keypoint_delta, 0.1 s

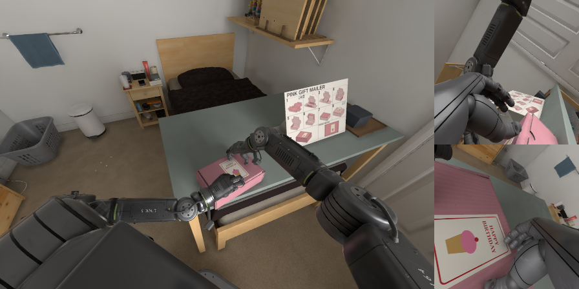R 90 553 436, 9 99 7, -90 5 44, 58, tips 13 3 104, 18 74 105, 3 75 105, -11 75 103, -23 76 91. L 79 530 303, 67 57 48, -53 82 -23, 23, tips 13 -21 104, 20 -56 106, 5 -57 105, -9 -33 56, -18 -33 50. Base. Head 28 46. Camera 1446, 0 72 69, 100 0 0

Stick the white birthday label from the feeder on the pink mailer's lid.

R501505500505501497497501501t503500500i500502500m500500500r500500500l500501500 L500500500499505500503497502t500500500i500500500m500500500r500499499l500500500 B500500500 E500500
